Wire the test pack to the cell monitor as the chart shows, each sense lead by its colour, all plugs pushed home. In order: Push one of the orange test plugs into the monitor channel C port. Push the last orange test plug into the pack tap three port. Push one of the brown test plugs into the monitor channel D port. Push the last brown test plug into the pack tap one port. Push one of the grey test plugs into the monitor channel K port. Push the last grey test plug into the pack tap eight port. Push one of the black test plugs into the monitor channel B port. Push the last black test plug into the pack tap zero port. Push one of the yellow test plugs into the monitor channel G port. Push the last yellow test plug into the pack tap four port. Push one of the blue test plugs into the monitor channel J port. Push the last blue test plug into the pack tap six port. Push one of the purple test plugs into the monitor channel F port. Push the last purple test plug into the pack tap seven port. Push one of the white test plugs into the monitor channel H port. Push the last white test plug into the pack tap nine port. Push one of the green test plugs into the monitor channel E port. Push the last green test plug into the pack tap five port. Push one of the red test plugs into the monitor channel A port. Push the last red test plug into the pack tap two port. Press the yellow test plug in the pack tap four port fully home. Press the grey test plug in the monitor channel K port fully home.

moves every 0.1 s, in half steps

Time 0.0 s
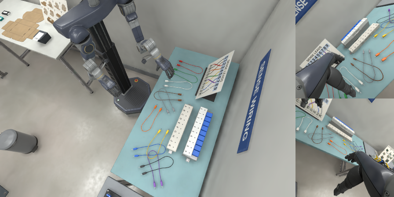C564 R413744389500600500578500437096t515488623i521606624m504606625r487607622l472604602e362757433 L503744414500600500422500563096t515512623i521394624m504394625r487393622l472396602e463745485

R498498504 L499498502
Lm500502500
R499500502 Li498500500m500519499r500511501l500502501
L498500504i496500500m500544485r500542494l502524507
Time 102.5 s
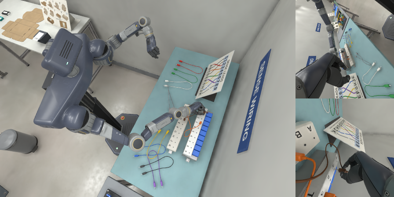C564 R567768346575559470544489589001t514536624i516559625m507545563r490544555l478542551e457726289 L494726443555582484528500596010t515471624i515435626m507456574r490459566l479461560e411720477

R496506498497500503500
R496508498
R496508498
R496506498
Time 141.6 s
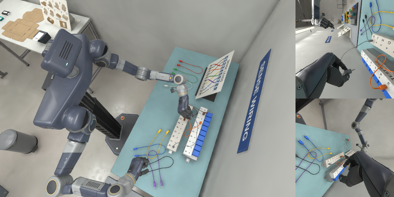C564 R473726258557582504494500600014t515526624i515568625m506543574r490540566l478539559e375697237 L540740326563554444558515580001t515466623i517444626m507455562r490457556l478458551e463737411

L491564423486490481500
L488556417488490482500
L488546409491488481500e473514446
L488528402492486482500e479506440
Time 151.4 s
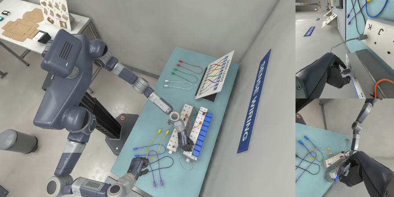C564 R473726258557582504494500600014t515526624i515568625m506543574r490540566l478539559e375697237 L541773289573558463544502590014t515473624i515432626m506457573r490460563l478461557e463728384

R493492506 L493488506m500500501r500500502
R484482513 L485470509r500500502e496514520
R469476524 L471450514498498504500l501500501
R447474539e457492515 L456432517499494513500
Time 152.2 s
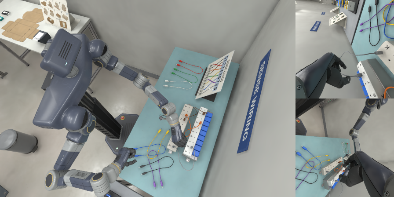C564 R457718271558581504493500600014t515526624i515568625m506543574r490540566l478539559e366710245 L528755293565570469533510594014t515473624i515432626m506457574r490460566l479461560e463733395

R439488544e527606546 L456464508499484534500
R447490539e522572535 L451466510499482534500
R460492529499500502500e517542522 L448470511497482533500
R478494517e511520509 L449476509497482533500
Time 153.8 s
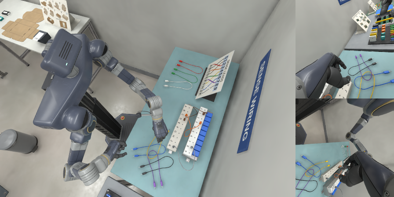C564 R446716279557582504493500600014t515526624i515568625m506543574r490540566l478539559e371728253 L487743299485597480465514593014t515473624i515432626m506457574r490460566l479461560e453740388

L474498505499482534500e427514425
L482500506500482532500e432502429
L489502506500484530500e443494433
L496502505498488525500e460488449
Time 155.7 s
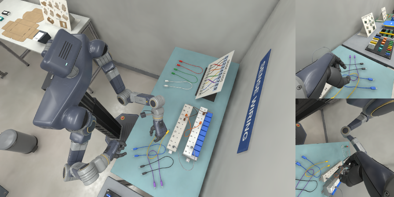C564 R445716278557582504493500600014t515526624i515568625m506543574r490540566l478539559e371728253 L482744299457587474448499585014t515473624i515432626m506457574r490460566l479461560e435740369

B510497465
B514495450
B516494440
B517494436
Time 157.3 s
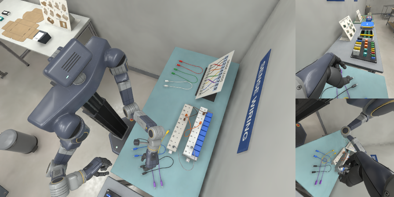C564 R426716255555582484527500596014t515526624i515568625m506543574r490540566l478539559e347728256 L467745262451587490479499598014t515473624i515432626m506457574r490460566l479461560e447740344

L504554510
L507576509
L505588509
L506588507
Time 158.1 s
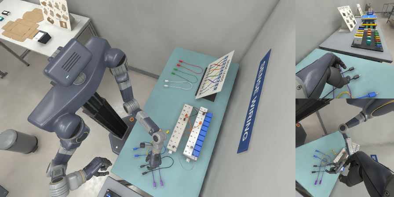C564 R426716255555582484527500596014t515526624i515568625m506543574r490540566l478539559e347728256 L469780265451586491480499598014t515473624i515432626m506457574r490460566l479461560e444749355

L490568503
L487546501
L490522503
L497506503
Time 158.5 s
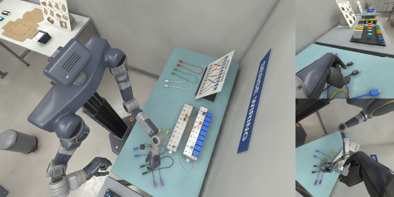C564 R426716255555582484527500596014t515526624i515568625m506543574r490540566l478539559e347728256 L467791265451587490480499598014t515473624i515432626m506457574r490460566l479461560e443750358

L499498502498500499500
hold
L497498503
L487500499500498500500
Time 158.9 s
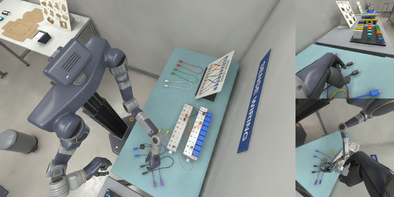C564 R426716255555582484527500596014t515526624i515568625m506543574r490540566l478539559e347728256 L467791264451587490479500598014t515473624i515432626m506457574r490460566l479461560e443750358

L476504496500496500500
L467512497500492500500
L465518496498492499500
L475528498498494499500
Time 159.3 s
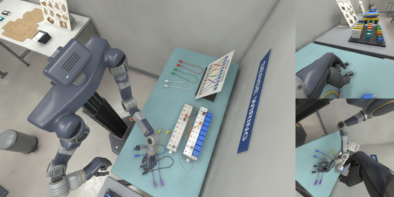C564 R425716255555582484527500596014t515526624i515568625m506543574r490540566l478539559e347728256 L460794263452587487475500597014t515473624i515432626m506457574r490460566l479461560e440752361

L489536500500496500500
L497530501
L499516502
L499506502
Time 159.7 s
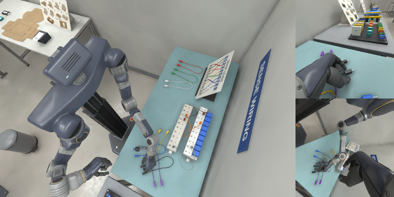C564 R426716255555582484527500596014t515526624i515568625m506543574r490540566l478539559e347728256 L459799263452586486473500596014t515474624i515433626m506457574r490460566l479461560e439752362

hold
hold
Lt499497500i500505500
Lt499496500i500506500
Li501507500
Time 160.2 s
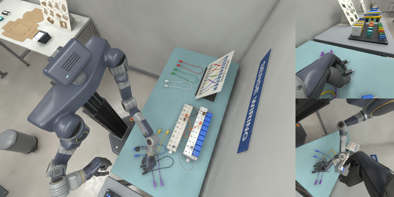C564 R426716255555582484527500596014t515526624i515568625m506543574r490540566l478539559e347728256 L459799262452587486473500596011t515472624i515435626m506457574r490460566l479461560e440752361

Lt500496500i501507499
Lt500496500i501507500
Lt499496500i500506500
Lt499495500i500506500
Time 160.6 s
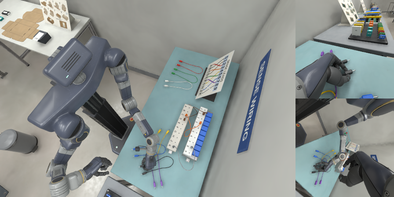C564 R426716256555582484527500596014t515526624i515568625m506543574r490540566l478539559e347728256 L459799263452587487473500596004t516469625i516443626m506457574r490460566l479461560e440752361

Lt499495499i501506498
Lt500487495i502513494m500500498r500500498l500500498
Lt501478492i504520490m500500497r500500497l500500497
Lt501476491i504521490m500500497
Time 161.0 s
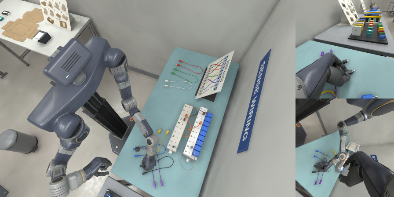C564 R426716255555582484527500596014t515526624i515568625m506543574r490540566l478539559e347728256 L459799263452587487473500596002t516468624i516446625m506457572r490460564l479461558e440752361

Lm500500497r500500497l501499497
Lm500500497r500500497
Lm500500497l501499498
Lm500500497r499500497l500500498
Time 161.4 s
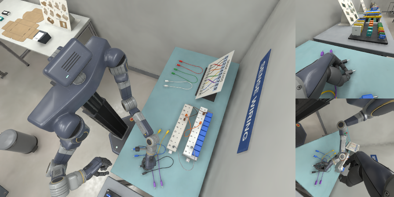C564 R426716255555582484527500596014t515526624i515568625m506543574r490540566l478539559e347728256 L459799263452587487473500596002t516468624i517446625m506456568r491460561l479460554e440752361

L498498504
L498478504498500499500m500500497r500499497l500500498
L499450502496502498500t501480493i503518492m500500497l500499498
L503420503490504494500t501487496i501511496m500500497r500499498
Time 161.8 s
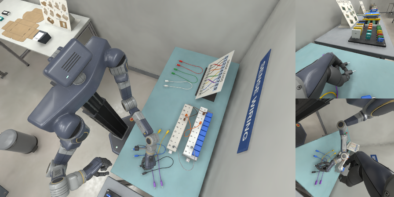C564 R426716255555582484527500596014t515526624i515568625m506543574r490540566l478539559e347728256 L460792263453587485474502597002t515467624i516445625m506456565r490459557l479459552e439752362

L508402506483506489500t501489497i501509497m500499498r499499498l500499499
L513394505480508485500i502511496l500499499e496500500
L519394501479508483500t502486496i502514495m500499499r500498499
L522394500477508482500t502484495i503516494
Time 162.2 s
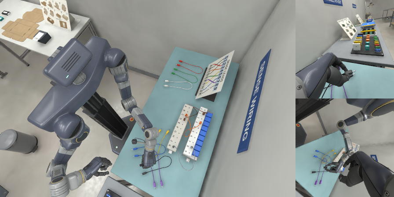C564 R426716255555582484527500596014t515526624i515568625m506543574r490540566l478539559e347728256 L463770262462589474481520596003t515467624i516445626m506455563r490457556l478458551e439753363

L523396501477508482500t502481494i503518493
L521396502480508481500t502484495i503515494
L523396503480506481500t502486496i502513495
L523396503480506481500t502490497i502510496
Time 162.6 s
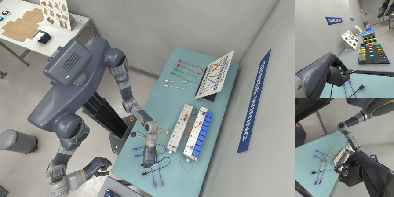C564 R426716255555582484527500596014t515526624i515568625m506543574r490540566l478539559e347728256 L469747262474588461490537592003t516467624i516445626m506455563r490457556l478458551e441751359

L523398503480506479500e513480464
L521398502483506478500
L521396502483506478500
L523396501483506478500
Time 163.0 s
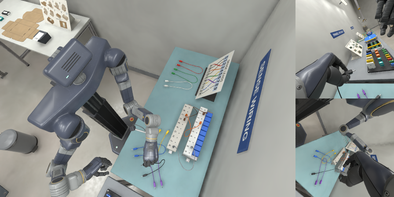C564 R426716255555582484527500596014t515526624i515568625m506543574r490540566l478539559e347728256 L475724261486586450501550586003t516468624i517445626m506455563r490457556l478458551e445746351

L523398501485504479500
L523398503485504479500
L520396504485504479500e526456457
L520396504486504477500e529450456
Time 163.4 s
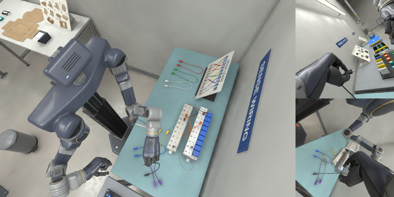C564 R426716255555582484527500596014t515526624i515568625m506543574r490540566l478539559e347728256 L480702260498581441513559580003t516468624i517445626m506455563r490457556l478458551e451738342

L517398505486504475500e531448461
L507402514487504473500
L489412526486504471500
L461444547484504470500
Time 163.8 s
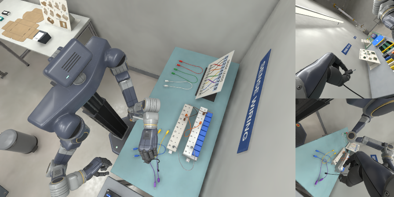C564 R426716255555582484527500596014t515526624i515568625m506543574r490540566l478539559e347728256 L482683262511575434526562574003t517468624i517445626m506455563r490457556l478458551e457728336

L442476558488502471500
L455494542494502482500t501488496
L482498517t501486495i502513495
Lt500488496i501511496
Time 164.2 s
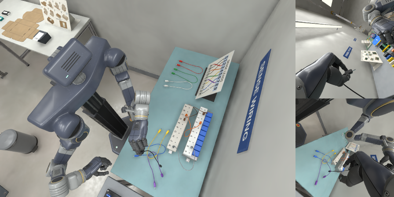C564 R425716256555582484527500596014t515526624i515568625m506543574r490540566l478539559e347728256 L474680270520568430536562570003t517467624i516444626m506455563r490457556l478458551e456732338

Lt500490497i501510496
hold
hold
L497498507
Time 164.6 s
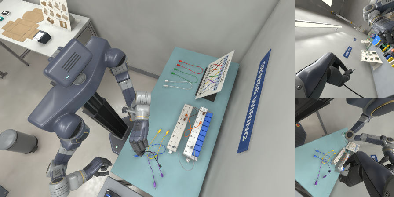C564 R426716255555582484527500596014t515526624i515568625m506543574r490540566l478539559e347728256 L474680270519569430535562570003t517467624i516444625m506455563r490457556l478458551e456732338

L497498507
hold
hold
hold
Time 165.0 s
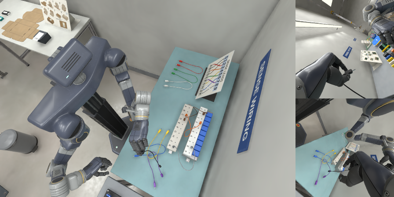C564 R426716255555582484527500596014t515526624i515568625m506543574r490540566l478539559e347728256 L474680270519569430535562570003t517467624i516444625m506455563r490457556l478458551e456732338

hold
hold
hold
hold
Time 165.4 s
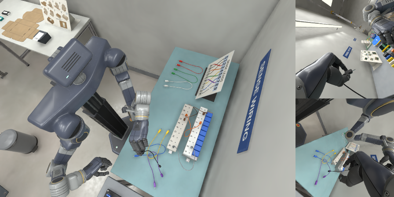C564 R426716255555582484527500596014t515526624i515568625m506543574r490540566l478539559e347728256 L474680270519569430535562570003t517467624i516444625m506455563r490457556l478458551e456732338

hold
hold
hold
hold
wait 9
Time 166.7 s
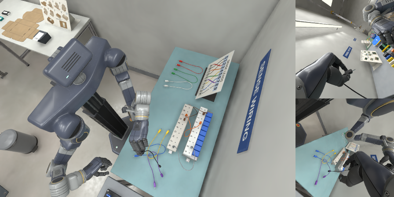C564 R426716255555582484527500596014t515526624i515568625m506543574r490540566l478539559e347728256 L474680270519569430535562570003t517467624i516444625m506455563r490457556l478458551e456732338

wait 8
Lt499490497
hold
hold
hold
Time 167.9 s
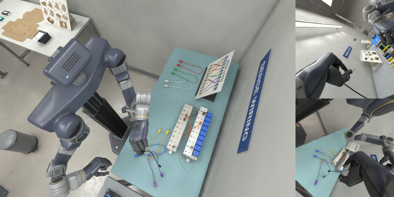C564 R426716255555582484527500596014t515526624i515568625m506543574r490540566l478539559e347728256 L474680270519569430535562570003t516467624i516444625m506455563r490457556l478458551e456732338

hold
hold
hold
hold
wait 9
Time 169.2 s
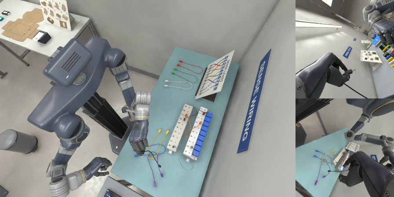C564 R426716255555582484527500596014t515526624i515568625m506543574r490540566l478539559e347728256 L474680270519569430535562570003t516467624i516444625m506455563r490457556l478458551e456732338

hold
hold
L470508537496500490500
L443518572493502480500e474544532
L445518592495504476500t500489497i502512496e479540535
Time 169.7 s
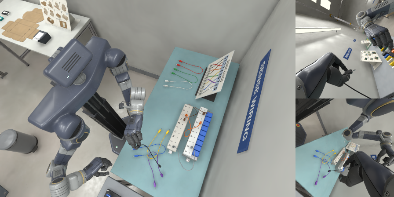C564 R426716255555582485527500596014t515526624i515568625m506543574r490540566l478539559e347728256 L469682277524565428540561568003t516467624i516444625m506455563r490457556l478458551e453737342

L463514601498508478500t500486496i502514495
L486510607503512482500t501484495i503516494e536508523
L508508607506516485500t501482494i503518493e573496528
L519504607509518489500t502480493i504520492e597486538
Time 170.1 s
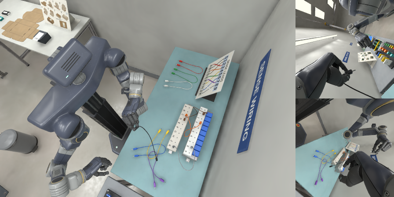C564 R426716255555582484527500596014t515526624i515568625m506543574r490540566l478539559e347728256 L465685302527562426555553564002t516467624i516445626m506455563r490457556l478458551e460740348

L522502609511518489500t502478491i504522490e603480549
L522502609509518489500e597482564
L522502610505516489500t502478492e586488581
L522502610500512489500e569496595
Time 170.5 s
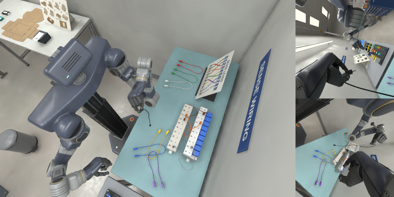C564 R426716255555582484527500596014t515526624i515568625m506543574r490540566l478539559e347728256 L470685322524563426566546560002t516467624i517445626m506455563r490457556l478458551e480737362

L522502609498508488500e551504607
L522506609495504487500e528512615
L520508610493500486500e505520619
L519516607490496483500e477530614
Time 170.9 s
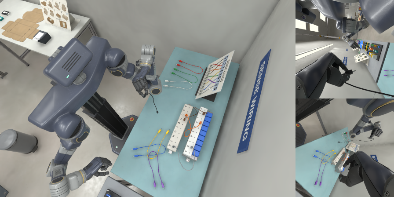C564 R426716255555582484527500596014t515526624i515568625m506543574r490540566l478539559e347728256 L475686345528557423571542556002t516467624i517445626m506455563r490457556l478458551e487740386

L517526602490492483500e448540600
L512548581493492484500e418552568
L510568556499492487500e389558550
L506576533504494491500e381550542
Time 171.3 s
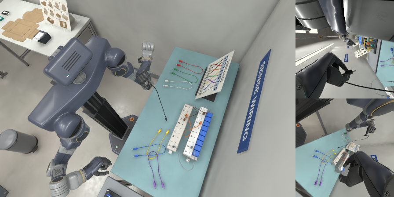C564 R426716256555582484527500596014t515526624i515568625m506543574r490540566l478539559e347728256 L480698363540548422572536559002t515467624i517445626m506455563r490457556l478458551e469751403

L504574517511496494500t504478492e395534535
L504572506515496495500e410520530
L512574503519496497500e423510525
L522578500524496499500e440504519
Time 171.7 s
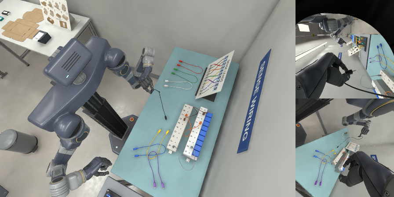C564 R426716255555582484527500596014t515526624i515568625m506543574r490540566l478539559e347728256 L482715364544556429572526565002t516467624i517445626m506455563r490457556l478458551e448756409

L536580497525494497500e457504504
L552580495520490493500e469508481
L565576494511486489500
L574570494500482485500
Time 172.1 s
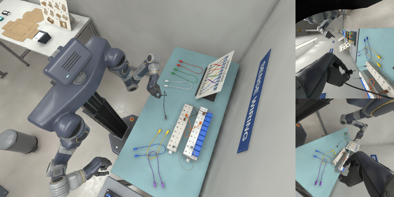C564 R426716256555582484527500596014t515526624i515568625m506543574r490540566l478539559e347728256 L493730363551561439568515572002t516467624i517445626m506455563r490457556l478458551e440758405

L578564493494480482500
L580562494491480481500
L580562494490480483500
L582562495495482487500
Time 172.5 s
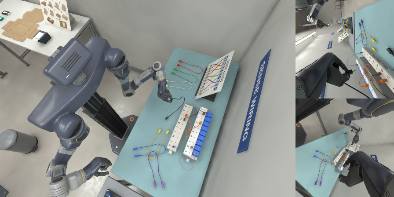C564 R426716255555582484527500596014t515526624i515568625m506543574r490540566l478539559e347728256 L513746361568549445558512581002t516467624i517445626m506455563r490457556l478458551e434759394

L585562494500484489500
L585562494503486493500
L580564494506486496500
L576568494509486499500
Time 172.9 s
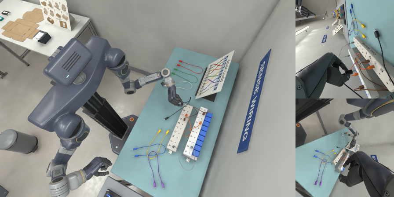C564 R426716255555582484527500596014t515526624i515568625m506543574r490540566l478539559e347728256 L530759359574547452551507586002t516467624i517445626m506455563r490457556l478458551e437759399

L565576494509488499500
L549586492508490501500
L529582492506492500500
L514562497503494499500
